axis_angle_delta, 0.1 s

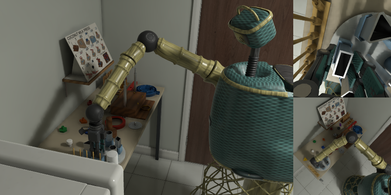R 763 107 88, -1 0 -100, -18 -98 0, 37. Camera 426 1236 1005, 7 -88 -46, -100 -9 2

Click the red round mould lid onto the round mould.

position: 0.0 0.0 0.3
